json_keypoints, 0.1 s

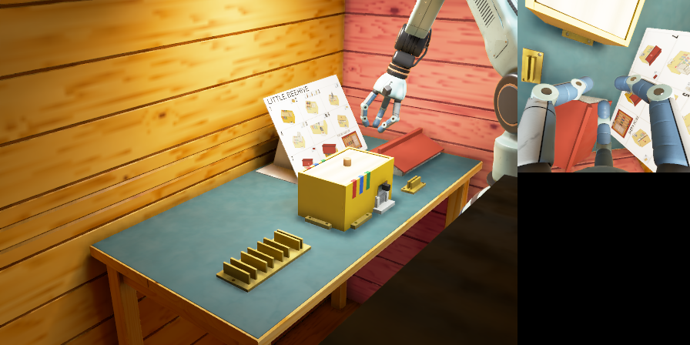R 370 -371 183, 31 15 -94, 85 -48 21, 33, tips 0 -24 147, 21 12 147, -21 12 147. Base. Camera 71 1117 663, 38 -84 -39, -92 -40 -3
{"arm": {"points": [332.5, -388.5, 295.6, 347.2, -358.4, 177.4, 391.9, -383.9, 188.2], "thumb": [0.0, -24.0, 146.7], "index": [21.2, 12.2, 146.7], "middle": [-21.1, 12.3, 146.7]}, "base": [0.0, 0.0, 0.000]}

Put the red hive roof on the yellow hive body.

{"arm": {"points": [331.3, -437.9, 297.9, 337.3, -412.1, 178.0, 383.1, -435.7, 186.6], "thumb": [0.0, -24.1, 146.7], "index": [21.1, 12.2, 146.8], "middle": [-21.2, 12.3, 146.6]}}
